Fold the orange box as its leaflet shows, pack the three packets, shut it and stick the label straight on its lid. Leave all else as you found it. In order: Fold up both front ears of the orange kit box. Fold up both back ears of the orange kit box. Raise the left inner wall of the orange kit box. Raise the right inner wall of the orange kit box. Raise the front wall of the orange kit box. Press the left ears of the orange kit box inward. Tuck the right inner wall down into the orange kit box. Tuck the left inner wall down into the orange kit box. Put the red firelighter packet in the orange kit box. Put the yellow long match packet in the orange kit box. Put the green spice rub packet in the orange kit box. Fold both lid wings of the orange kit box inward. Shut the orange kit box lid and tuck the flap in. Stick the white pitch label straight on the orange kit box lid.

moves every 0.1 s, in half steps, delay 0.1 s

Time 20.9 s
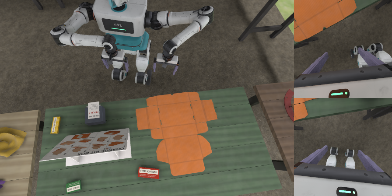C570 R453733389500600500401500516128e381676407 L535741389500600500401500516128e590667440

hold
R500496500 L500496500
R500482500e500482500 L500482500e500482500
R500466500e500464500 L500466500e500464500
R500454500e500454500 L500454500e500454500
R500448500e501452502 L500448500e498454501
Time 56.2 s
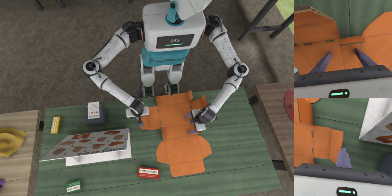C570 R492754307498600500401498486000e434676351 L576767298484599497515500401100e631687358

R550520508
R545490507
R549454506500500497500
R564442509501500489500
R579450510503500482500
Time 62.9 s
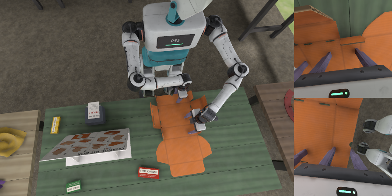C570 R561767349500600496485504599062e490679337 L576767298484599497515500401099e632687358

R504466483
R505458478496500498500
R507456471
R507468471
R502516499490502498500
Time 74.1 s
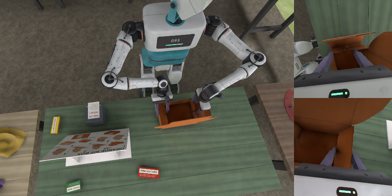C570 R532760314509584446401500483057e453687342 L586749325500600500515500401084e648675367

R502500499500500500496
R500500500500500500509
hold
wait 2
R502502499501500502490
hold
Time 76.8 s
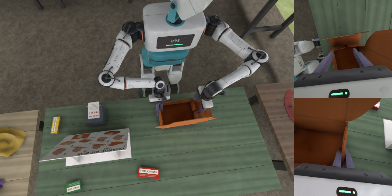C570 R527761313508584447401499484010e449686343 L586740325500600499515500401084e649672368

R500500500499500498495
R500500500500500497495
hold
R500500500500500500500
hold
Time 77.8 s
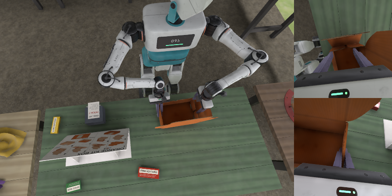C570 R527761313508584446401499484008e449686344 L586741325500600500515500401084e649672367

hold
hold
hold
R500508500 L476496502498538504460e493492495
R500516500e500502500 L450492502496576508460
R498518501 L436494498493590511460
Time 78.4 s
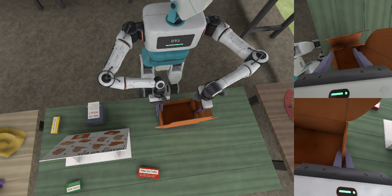C570 R528761313508584446401499484008e449687344 L584740325498600499504499400084e648671367

R501516502 L436498491490590510500
L436502488490590510460
R500512503 L432500484489590509460
L421504467488590510460
L407506450485586513460
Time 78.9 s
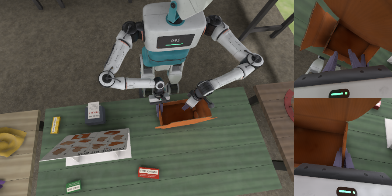C570 R528763313509584446401500484008e449687344 L567739323488599497428489432044e641673362

L396508443485572513460
L392510444486554511500
L387510448491528508500
L392510454495508507500
L433516472
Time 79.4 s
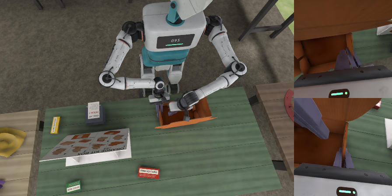C570 R528763313509584446401500484008e449687344 L538742310476597497404476483000e618678352

L478522489
L502530496
L504538499
L503528500
hold
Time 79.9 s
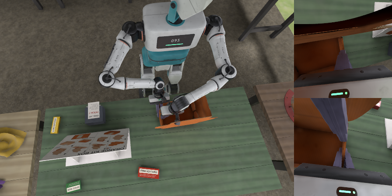C570 R528763313509584446401500484008e449687344 L530747307474596496405473484000e610681351

hold
R500514503502500499508
hold
hold
hold
R500512503503500500508
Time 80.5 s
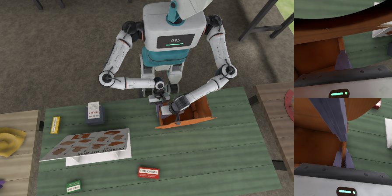C570 R528763313509583445401500484009e449687344 L530748307473596495405473484000e610681351

hold
hold
hold
L503526500
L506536501
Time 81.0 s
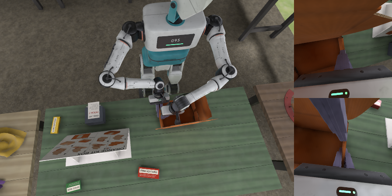C570 R528764313509583446401500484009e449687344 L530748307473596495405473484000e610681351

L508548501
L510558502
L511562501
L511566501
hold
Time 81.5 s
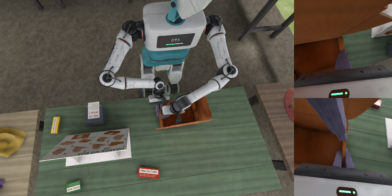C570 R528764313509583445401500483009e449687344 L530748307470595494406470484000e612682352

hold
hold
L511562501
L508550501
L506536501
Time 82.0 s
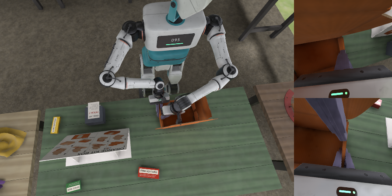C570 R528764313509584446401500484009e449687344 L530748307470595495406470485000e612683352

L503524500
L500514500
L500512500
hold
hold
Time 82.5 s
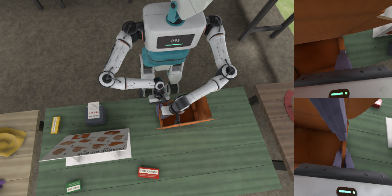C570 R528764313509584446401500484009e449687344 L530748307473596496405473484000e611682351

L503524500
L506536501
L508550501
L511562501
L511566501
L511568501
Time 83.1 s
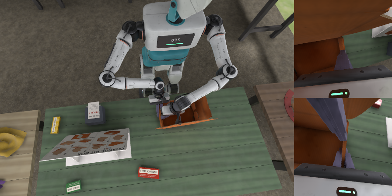C570 R528764313509584446401500484010e449687344 L530748307471596494406470484000e612682352

L511570501
hold
hold
L511564501
L508552501
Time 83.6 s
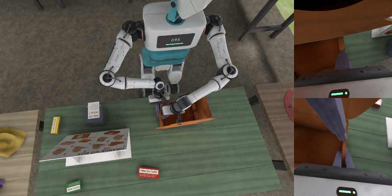C570 R527764313509584446401500484009e449688344 L530749307470595494406469485000e612683352

L506538501
L503524500
L500512500
L500508500
hold
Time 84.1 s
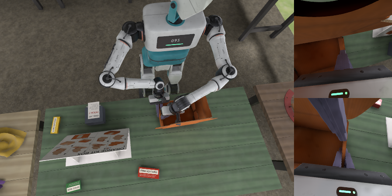C570 R527765313509584446401500484009e449688344 L530749307473596496405472484000e611682351

hold
R502504499500500500504 L499476498502500499540
L506446501499500498540
L550440513490496500540
L599454529483494501540
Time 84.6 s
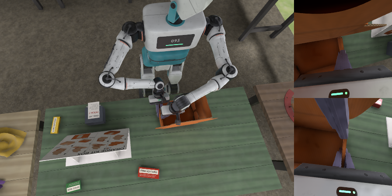C570 R528765313509584446401500483009e449687344 L530743307474596495405474484000e611679351

L623460539480494504540
L624460540480494504538
L624464537478492502500
L627466535476492502500
L628466532474490503500e617492616
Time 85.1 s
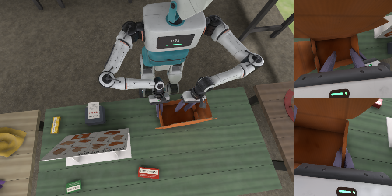C570 R528765313509584446401500483009e449687344 L561731316472593475407468484056e646674366

L628468532474490503500e604492632
L629476534476490502500
L630486532479492499500
L632498528482492500500
L630508525483492501500
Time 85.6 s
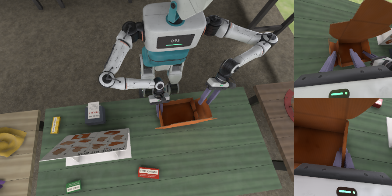C570 R528765313509584446401500483009e449687344 L596724324473583451409461485056e673673403

L612534522486494501500
L584560516488496502500
L524580504494496502500
L472582495
L464552494
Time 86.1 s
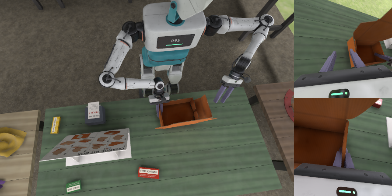C570 R528765313509584446401500483009e449688344 L619735329474576440411457486056e677674432

L485518497
hold
hold
L462494492
L422490484
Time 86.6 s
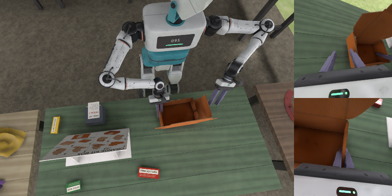C570 R528765313509584446401500483009e449687344 L615742328474576440411457485056e677676427

L399496482e487520399
L397510482502500499500e475524385
L406528484502500490500e463528377
L425544487505500481500
L451546491506502469500
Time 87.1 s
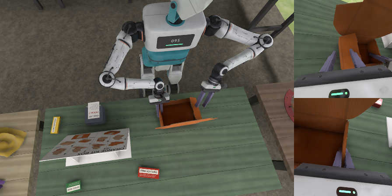C570 R528765313509584446401500483009e449688344 L591743324476577441410460485057e672682400

L473544496508502460500
L486546499508500460500
L494550499508500462500
L502546499507500474500
L503538500503500485500
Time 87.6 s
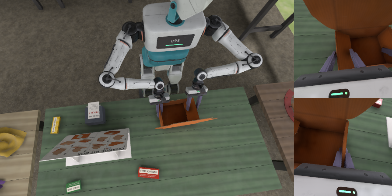C570 R528765313509584446401500483009e449688344 L583755322503583445402493483057e654689374

L501522502
hold
L502502499500500500497
L502502499500500500496
L502500499500500500509
hold
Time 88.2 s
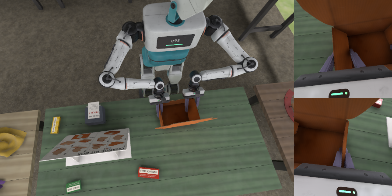C570 R528765313509584446401500483009e449688344 L583760323509584446401499484057e650691371

hold
hold
L500500500
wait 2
R497502500500500500513 L506502501502500499490
L513502503502500499490
L518502503500500500460
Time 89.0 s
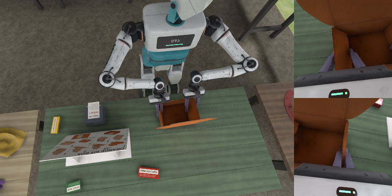C570 R528765313510584446401501483009e449688344 L583760323508584446401500484057e650691371

L520502502500500500460
L520502502500498500460
L514500501500500500490
L507500502500500500490
R502494499 L504500502500500500490
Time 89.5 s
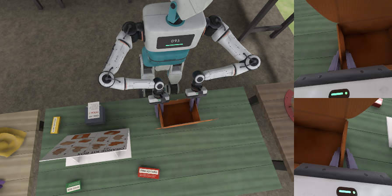C570 R527765313510584446401501483022e449688344 L588761323508584446401500484021e654690375

R500456500 L500500500500500500490
R500414500 L500500500500500500490
R500394500 L500500500500500500492
R499400498 L500500500500500500492
R499438498 L500500500500500500492
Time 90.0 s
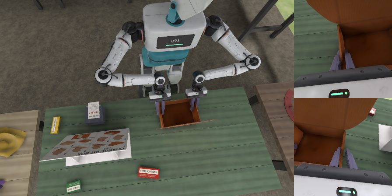C570 R528747313510584446401501483022e447679343 L588761323509584446401500484015e654690375

L500500500500500500493
L500500500500500500494
L500500500500500500495
L500500500500500500495
L499498498498500501495
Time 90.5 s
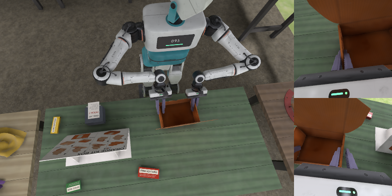C570 R527742313509584446401500483022e447675343 L588761323509584447401500484009e654690375

hold
L498500501
L498500501500500500500
hold
hold
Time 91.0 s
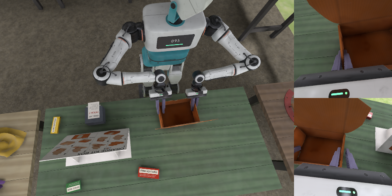C570 R527742313509584446401500483022e447675343 L588761323509584447401500484008e654690375

hold
R543486498520500496478 L500508500
R588476500540498492500 L500516500
R612482501545496491500 L502520499
R615500504544494490500 L500524503
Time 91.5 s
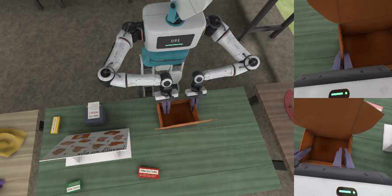C570 R540739313513592463402507483000e453673341 L588762323509583444401500484008e654691375

R613508502541494490500
R613508502538494489500 L501520504
R613508505532496489500
R613510508524498491500
R611512509515498493500
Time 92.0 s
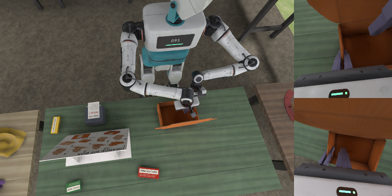C570 R570740314522597498404522484000e480677336 L588763323509582444401500484008e653692375

R603516511509498495500
R563520507
R521522501500500497500
R498532494
R495540494
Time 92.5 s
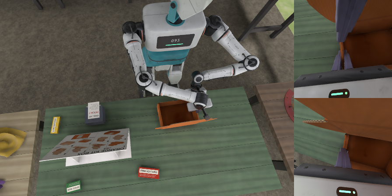C570 R588745317526597505405526484000e501681339 L588763323509582444401500484008e653692375

R497528497
R497516497
hold
hold
L501520504507500502508
L501522504
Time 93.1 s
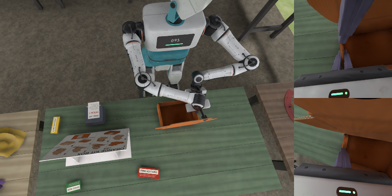C570 R588747316527596504405527484000e499683339 L588763323509582444401500484008e653692375

hold
hold
L501514502504500502508
hold
hold
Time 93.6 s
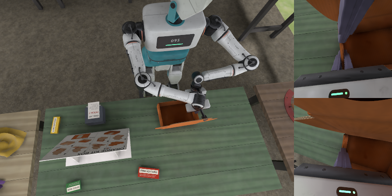C570 R588747316527596504405527484000e499683339 L588764323509583445401500484009e654692375

hold
R496526495
R493536495
R491546495
R491554495
R491556495
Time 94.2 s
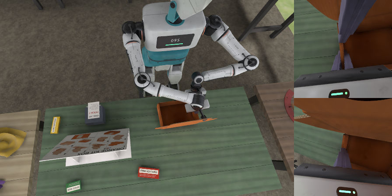C570 R587748316528596504406529484000e498684339 L588765323509584446401500484010e654692375

R488558495
hold
hold
hold
R491556495
R491546495
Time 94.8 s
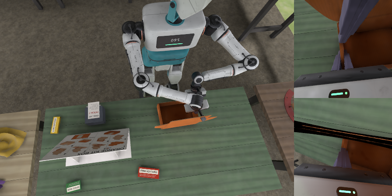C570 R587748316530595505406530483000e497684339 L588765323509584446401500484010e654692375

R493532495
R496520495
R497512497
R499510496
hold
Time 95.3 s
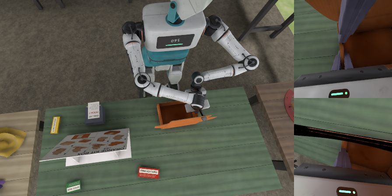C570 R587748316527596505405528484000e499683339 L588765323509584446401500484010e654692375

hold
R497520497
R495532497
R492546496
R489556496
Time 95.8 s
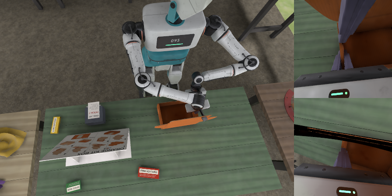C570 R587748316527596504405528484000e499683339 L588765323509584446401500484010e654692375

R488562495
R488566495
hold
hold
hold
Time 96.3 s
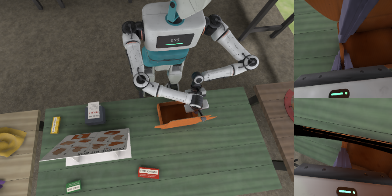C570 R588749316530595505407530482000e497684339 L588765323509584446401500484010e654692375

R502504496500500500510 L502504496
R503504495500500500505
hold
hold
R500506500500500503500
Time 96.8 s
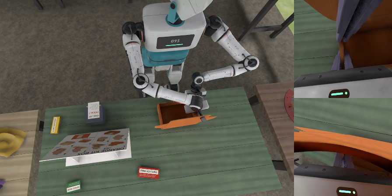C570 R588748316531595505407532482010e497685338 L588765323508584446401500484010e654692375

hold
L502502499
R496510501500500503500
R496512501501502507500
R494514502500502510500
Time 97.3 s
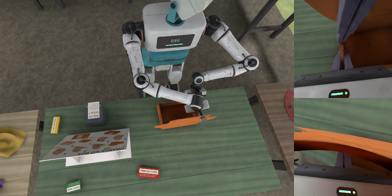C570 R588748316531595505407531482002e497684339 L588765323509584446401500484010e654692375

R493516504499502511500
R491518502499502508500
hold
hold
R495486504502500506540 L502502499500500500504
